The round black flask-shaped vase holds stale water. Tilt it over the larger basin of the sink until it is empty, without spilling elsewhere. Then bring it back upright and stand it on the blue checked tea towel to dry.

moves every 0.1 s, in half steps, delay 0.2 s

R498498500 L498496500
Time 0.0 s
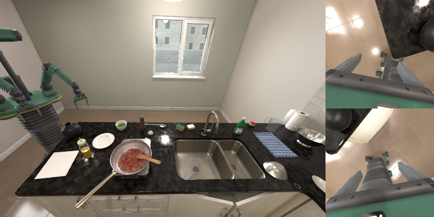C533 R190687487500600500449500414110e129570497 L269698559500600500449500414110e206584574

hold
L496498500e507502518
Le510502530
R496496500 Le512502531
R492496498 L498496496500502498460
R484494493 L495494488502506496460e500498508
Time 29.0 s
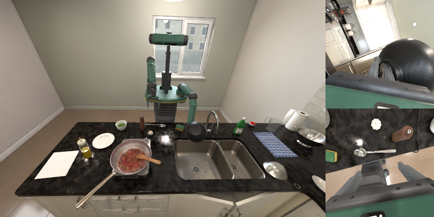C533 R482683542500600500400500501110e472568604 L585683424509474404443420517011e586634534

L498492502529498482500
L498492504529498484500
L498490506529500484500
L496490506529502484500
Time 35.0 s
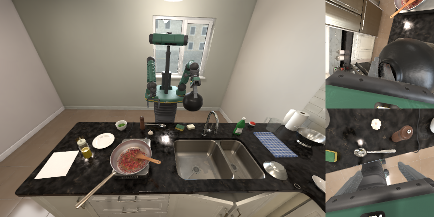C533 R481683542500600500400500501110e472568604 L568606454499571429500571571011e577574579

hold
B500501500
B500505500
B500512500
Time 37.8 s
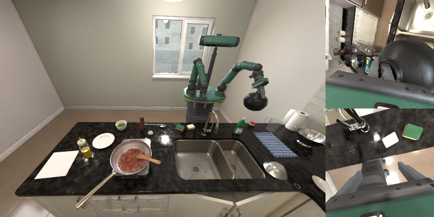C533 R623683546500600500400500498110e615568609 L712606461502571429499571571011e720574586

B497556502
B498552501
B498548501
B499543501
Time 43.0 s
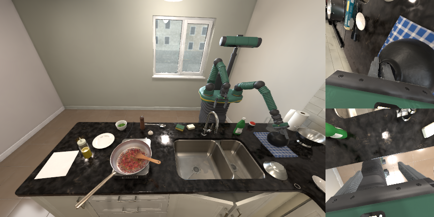C533 R676683549500600500400500497110e664568611 L812711455530570435475572565011e762610551

L496496504500500500512
hold
L496496504
L498496502500500500500
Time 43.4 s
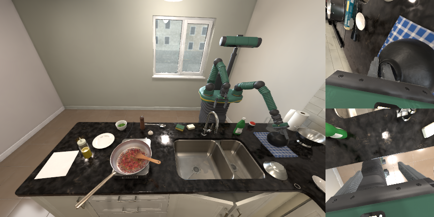C533 R676683549500600500400500497110e664568611 L811710455530569434475572565023e762610551

L498498502
hold
hold
hold
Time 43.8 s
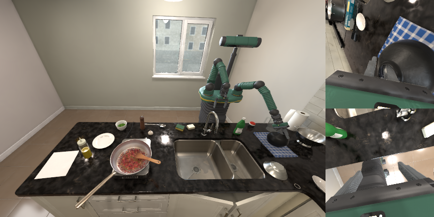C533 R676683549500600500400500497110e664568611 L811710455530570434475572565022e762610551

hold
hold
L500498500
hold
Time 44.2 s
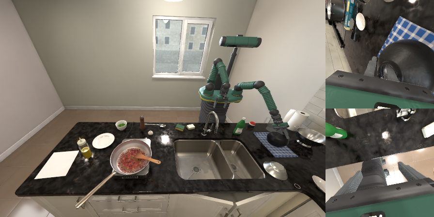C533 R676683549500600500400500497110e664568611 L811710455530570435475572565022e762610551

hold
L500496502
hold
hold
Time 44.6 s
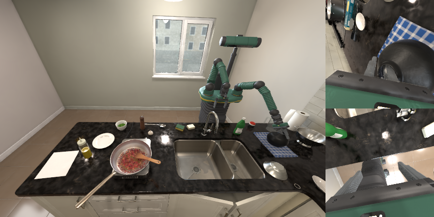C533 R676683549500600500400500497110e664568611 L811711455529570435475572565022e763610551

L497488510
L493480520
L489472529
L488466535
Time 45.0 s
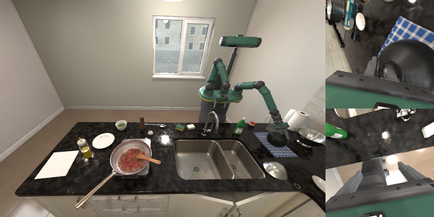C533 R676683549500600500400500497110e664568611 L811710456530570435475572565023e761608552

L484462539
L482458541
L480454541
L482450541
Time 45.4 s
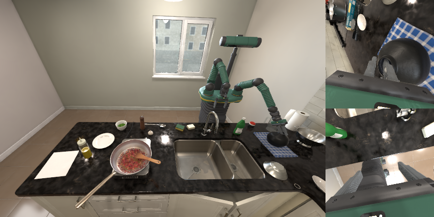C533 R676683549500600500400500497110e664568611 L808702464529569434475572565023e757600557

L480436543
L478426547
L480424545
L484432539
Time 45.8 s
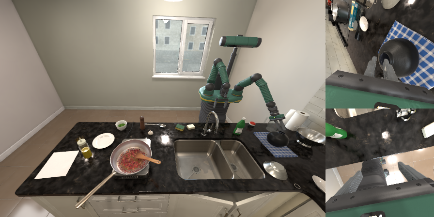C533 R676683549500600500400500497110e664568611 L805692472530569434475572565023e754589567

L487448529
L491464520
hold
hold
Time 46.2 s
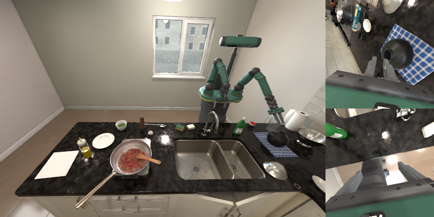C533 R676683550500600500400500497110e664568611 L801680479530569434475572565023e755581578

L500496502
hold
hold
hold
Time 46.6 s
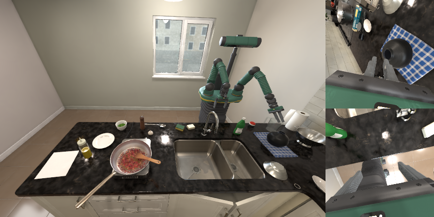C533 R676683549500600500400500497110e664568611 L801678479530570435475572565023e755580578

hold
hold
hold
L498498502
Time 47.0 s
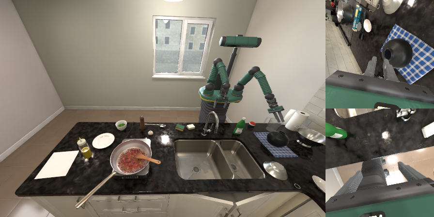C533 R676683549500600500400500497110e664568611 L801678479530570435475572565023e755580578

hold
hold
hold
hold
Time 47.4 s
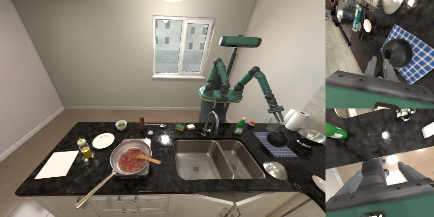C533 R676683549500600500400500497110e664568611 L801678479530570435475572565023e755580578

hold
hold
hold
hold
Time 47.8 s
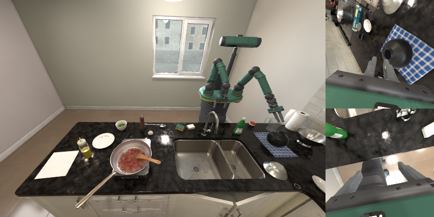C533 R676683549500600500400500497110e664568611 L801678479530570435475572565023e755580578

hold
hold
hold
hold
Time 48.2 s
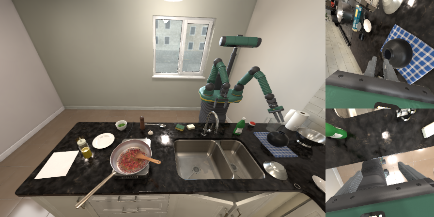C533 R676683549500600500400500497110e664568611 L801678479530570435475572565023e755580578

done
